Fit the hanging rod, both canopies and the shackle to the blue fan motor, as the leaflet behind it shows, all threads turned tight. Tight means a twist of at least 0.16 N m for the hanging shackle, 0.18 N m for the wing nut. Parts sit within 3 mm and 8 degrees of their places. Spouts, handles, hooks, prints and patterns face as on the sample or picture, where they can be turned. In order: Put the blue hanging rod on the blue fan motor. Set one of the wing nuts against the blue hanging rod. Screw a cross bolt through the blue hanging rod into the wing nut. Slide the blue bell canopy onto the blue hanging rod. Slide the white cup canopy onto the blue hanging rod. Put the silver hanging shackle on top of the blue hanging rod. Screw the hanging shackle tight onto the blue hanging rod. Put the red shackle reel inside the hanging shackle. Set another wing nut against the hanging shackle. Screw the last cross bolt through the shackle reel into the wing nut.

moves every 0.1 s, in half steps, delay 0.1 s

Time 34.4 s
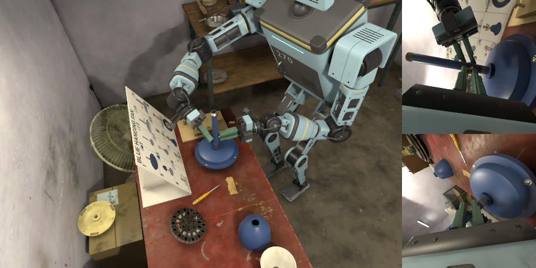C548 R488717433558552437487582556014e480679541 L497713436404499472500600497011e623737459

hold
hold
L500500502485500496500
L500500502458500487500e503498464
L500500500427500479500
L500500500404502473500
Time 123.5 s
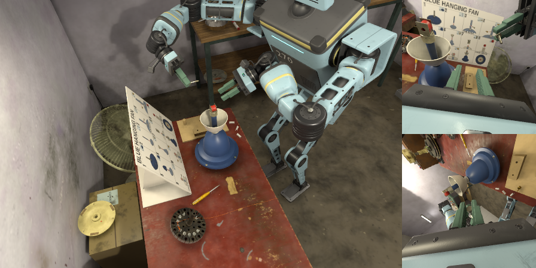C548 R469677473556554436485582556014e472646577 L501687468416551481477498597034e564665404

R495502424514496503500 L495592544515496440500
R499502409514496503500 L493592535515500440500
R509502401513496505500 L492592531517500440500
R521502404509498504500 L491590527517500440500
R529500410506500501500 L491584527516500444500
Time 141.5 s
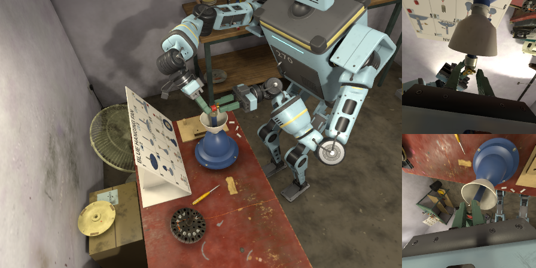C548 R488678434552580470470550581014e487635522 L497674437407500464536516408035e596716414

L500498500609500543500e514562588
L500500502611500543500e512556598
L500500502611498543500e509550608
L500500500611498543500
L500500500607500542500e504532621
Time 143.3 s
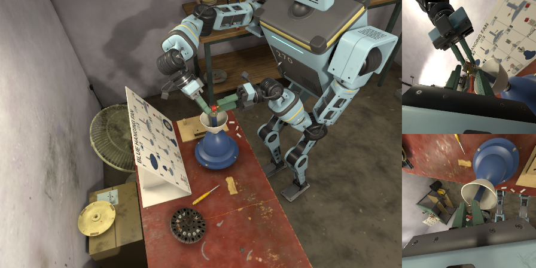C548 R488678434552580470470550581014e487635522 L498674437407500463489596526035e598733460

hold
hold
L500500500496500499500
L500500500471500491500e504498460
L500500500443500479500
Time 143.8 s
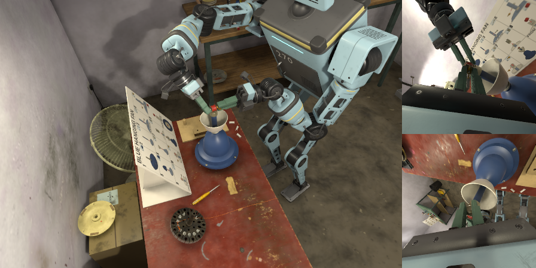C548 R488678434552580470470550581014e487634522 L498674437407499463490597523011e599733457

L500500500418502466500
L500502500401500460500e498476382
L500500500391500457500
L500500500389502457500e493452383
L500500500389502457500e491444390
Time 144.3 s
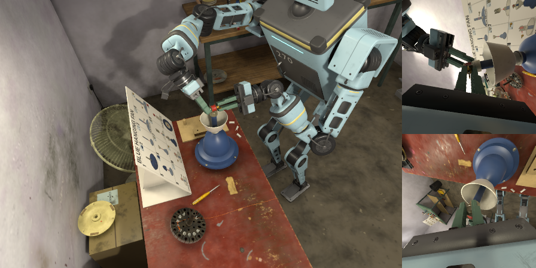C548 R488678434552580470470550581014e487635522 L498674437407499463522579443011e598726428

L500500500389500457500
L500500502389500457500e485434414
L500500502389500457500
L500500500391500457500e485426430
L500502500391502457500
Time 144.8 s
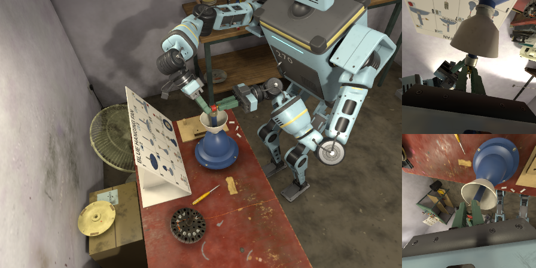C548 R488678434552580470470550581014e487634522 L497674437407499463537491407011e595712409

L500500502389502457500e481424446
L500502502389500457500
L500500502389500457500e477422461
L500500502389500457500
L500500502389500457500e480422472
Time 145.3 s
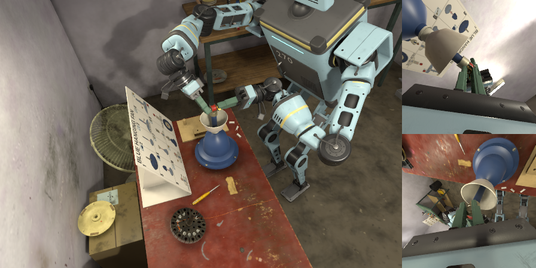C548 R488678434552580470470550581014e487635522 L497674438407499464515408465011e590692395

L500500502390500455500
L500500502392500456500e478420482
L500502502391502457500
L500500502389502457500
L500502502389500457500e478420496
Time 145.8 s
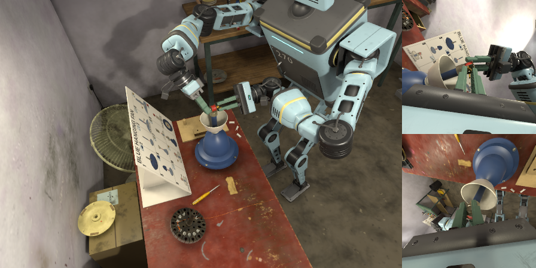C548 R488678434552580470470550581014e487635522 L497674438407499464477424561011e584671390

L500502502389500457500
L500502500390500455500e477414509
L500502500390500455500
L500502500391500457500e473412526
L500502502389500457500
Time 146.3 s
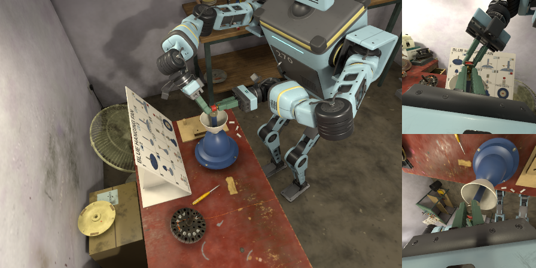C548 R488678434552580470470550581014e487635522 L497674438406499465465524591011e578649392

L500500502394500456500
L500500500407500461500
L500502500425500470500e488456524
L500502500457500483500
Le500500500
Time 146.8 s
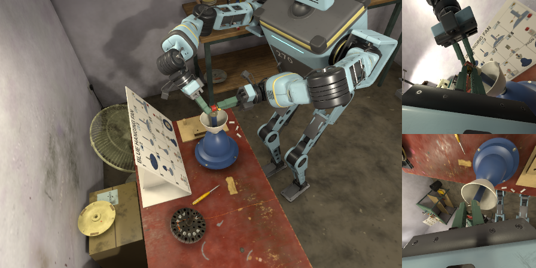C548 R488678434552580470470550581014e487635522 L497675438406500465487593533011e572630400

hold
hold
L500500502529500509524
L500500502559500521500
L500500500587500533500
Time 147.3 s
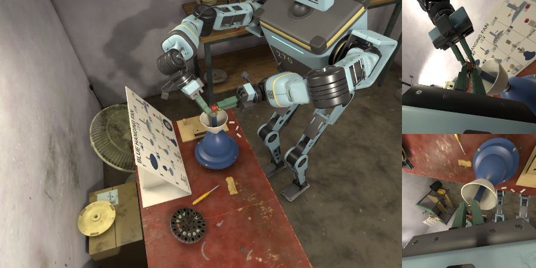C548 R488678434552580470470550581014e487635522 L497675439406500465486591539026e574634397

L500500500603500541500
L500498498609500543500e528590470
L500498498611500543500
L500500500610500545500e524582486
L500502500611500543500
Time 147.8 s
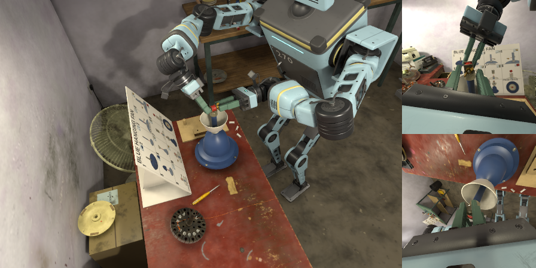C548 R488678434552580470470550581014e487634522 L497674438406500465466522591035e580653391

L500498502609500543500
L500500500611500543500e519578505
L500500500611500543500
L500500500609500543500
L500500500611500543500e520576518
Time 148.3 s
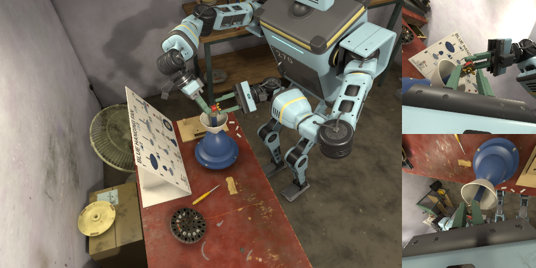C548 R488678434552580470470550581014e487634522 L497674438407500465481416551035e587679391

L500500500611500543500
L500498502611500543500e517574529
L500500502611498543500
L500500500611498543500e519572540
L500502500609500543500
